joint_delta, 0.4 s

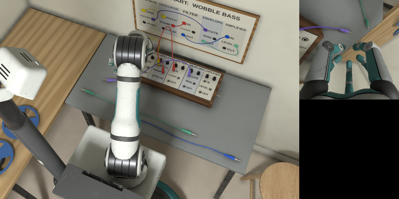R joints -17 43 103 -121 -42 65, 552 306 950, -5 59 -81, 12 81 58, 42, tips 0 -29 147, 28 -9 147, 17 23 147, -17 23 146, -28 -9 147. Torso joints 767. Base. Camera -238 -257 2347, 43 22 -88, 41 -91 -3

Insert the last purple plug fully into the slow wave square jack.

R464583428544468674501t500500501i500500500m500500500r500500500l500500500 B500500500
